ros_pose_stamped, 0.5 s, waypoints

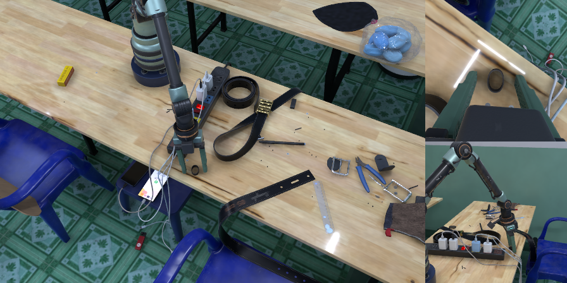R 356 -309 496, 16 -14 -98, -86 -50 -7, 52. Camera 818 -879 1596, -34 50 -80, 86 51 -5
pose: {position: {x: 0.3563, y: -0.3089, z: 0.4957}, orientation: {x: 0.858, y: -0.501, z: 0.108, w: 0.020}}
gripper: {position: 0.0520}

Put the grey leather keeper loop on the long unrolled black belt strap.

pose: {position: {x: 0.3563, y: -0.3089, z: 0.4917}, orientation: {x: 0.859, y: -0.501, z: 0.105, w: 0.018}}
gripper: {position: 0.0000}
